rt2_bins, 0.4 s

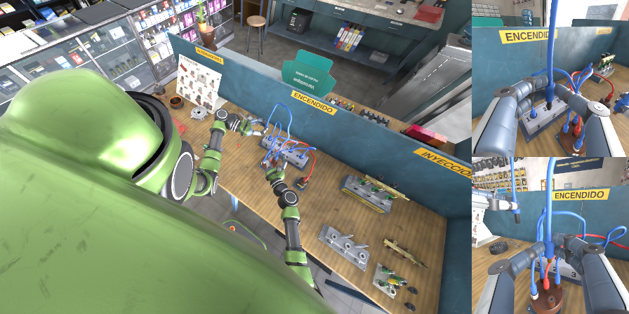R 532 111 248, 92 38 -2, 38 -92 7, 8, tips 0 -15 143, 12 9 146, -12 10 146. L 611 247 297, 78 -59 -21, -61 -79 -4, 7, tips 0 12 144, 12 -11 146, -12 -12 146. Base. Camera 85 41 951, 38 29 -88, 61 -79 0

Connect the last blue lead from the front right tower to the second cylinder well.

0 128 128 98 128 128 128 255 128 128 128 128 128 128 128 128 128 128 128 98 128 128 128 255 128 128 128 128 128 128 128 128 128 128 128 128
